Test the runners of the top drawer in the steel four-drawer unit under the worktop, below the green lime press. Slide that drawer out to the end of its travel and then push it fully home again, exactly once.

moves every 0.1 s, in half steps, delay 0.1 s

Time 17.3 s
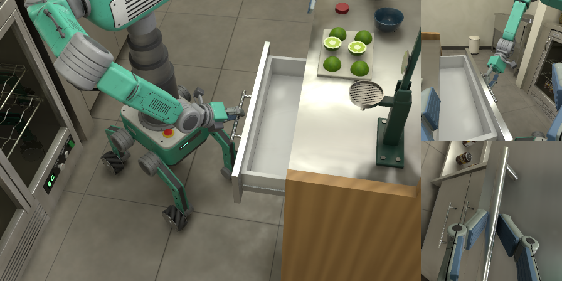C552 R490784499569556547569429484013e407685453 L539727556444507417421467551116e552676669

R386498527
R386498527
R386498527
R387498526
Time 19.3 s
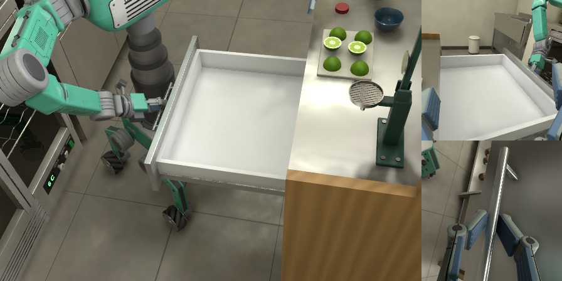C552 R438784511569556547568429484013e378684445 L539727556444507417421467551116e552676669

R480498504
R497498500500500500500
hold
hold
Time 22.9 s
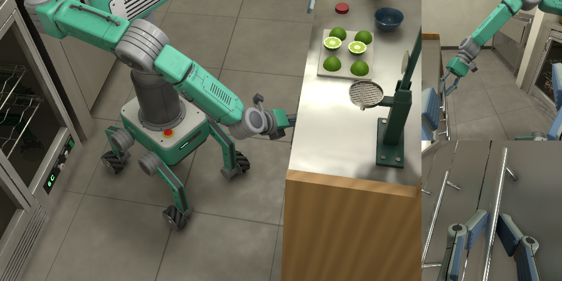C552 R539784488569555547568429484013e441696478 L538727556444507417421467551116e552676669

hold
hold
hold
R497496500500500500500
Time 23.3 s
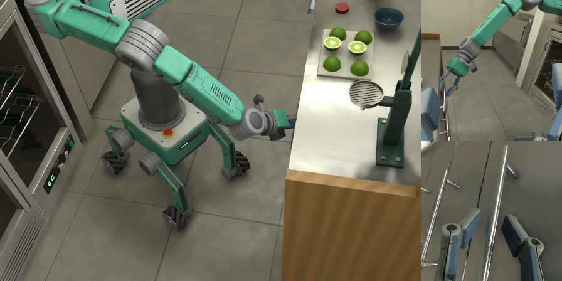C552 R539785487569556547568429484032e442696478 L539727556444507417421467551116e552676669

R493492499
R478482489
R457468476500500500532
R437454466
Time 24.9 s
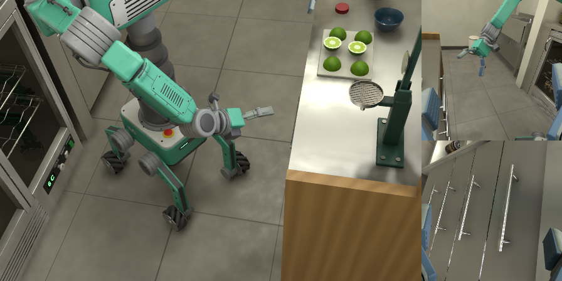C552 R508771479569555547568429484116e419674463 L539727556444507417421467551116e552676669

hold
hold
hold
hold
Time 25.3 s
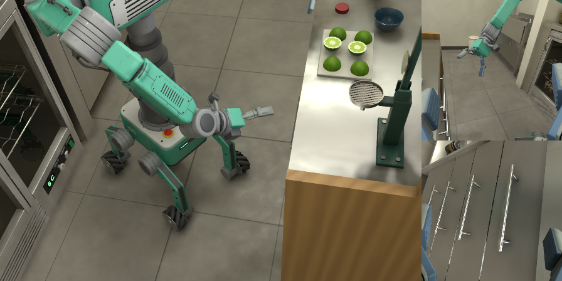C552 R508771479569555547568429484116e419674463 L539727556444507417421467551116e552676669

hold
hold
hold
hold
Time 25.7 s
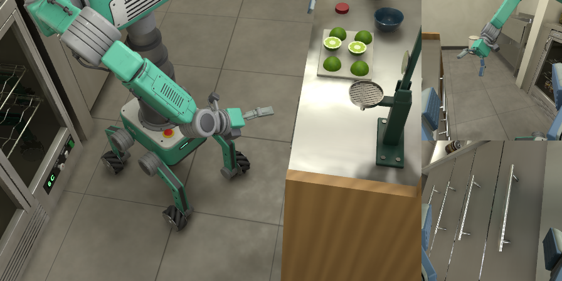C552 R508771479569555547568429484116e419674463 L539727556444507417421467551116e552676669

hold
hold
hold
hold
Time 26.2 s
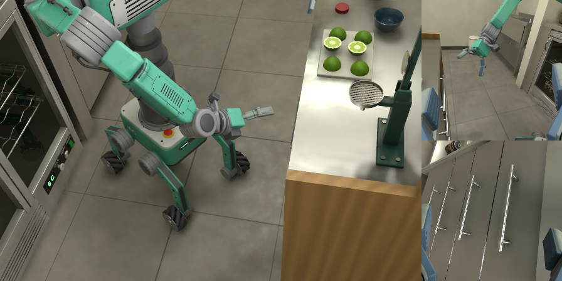C552 R508771479569555547568429484116e419674463 L539727556444507417421467551116e552676669

done
